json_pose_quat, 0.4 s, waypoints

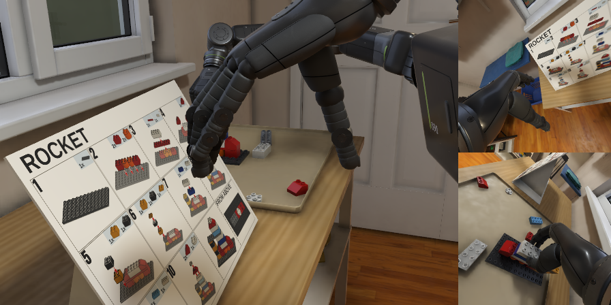R 558 -348 99, 0 1 -100, 23 97 1, 25, tips 15 26 124, 24 66 125, 6 67 125, -10 43 56, -22 42 51. L 400 422 278, 0 0 -100, -100 0 0, 96, tips 15 12 123, 21 -106 124, 4 -106 125, -13 -107 122, -28 -104 102. Base. Camera 400 788 406, 10 -94 -32, -99 -10 -3
{"right": {"position": [0.558, -0.348, 0.099], "rotation": [0.001, 0.117, 0.993, 0.004], "gripper": 0.025, "thumb": [0.015, 0.026, 0.124], "index": [0.024, 0.066, 0.125], "middle": [0.006, 0.067, 0.125], "ring": [-0.010, 0.043, 0.056], "little": [-0.022, 0.042, 0.051]}, "left": {"position": [0.400, 0.422, 0.278], "rotation": [0.001, 0.707, -0.707, -0.001], "gripper": 0.096, "thumb": [0.015, 0.012, 0.123], "index": [0.021, -0.106, 0.124], "middle": [0.004, -0.106, 0.125], "ring": [-0.013, -0.107, 0.122], "little": [-0.028, -0.104, 0.102]}, "base": [0.000, 0.000, 0.000]}

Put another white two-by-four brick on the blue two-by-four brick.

{"right": {"position": [0.556, -0.349, 0.084], "rotation": [0.000, 0.116, 0.993, 0.003], "gripper": 0.011, "thumb": [0.019, 0.058, 0.111], "index": [0.022, 0.049, 0.119], "middle": [0.005, 0.051, 0.118], "ring": [-0.010, 0.044, 0.055], "little": [-0.021, 0.042, 0.051]}, "left": {"position": [0.398, 0.423, 0.279], "rotation": [0.000, 0.707, -0.707, -0.001]}}
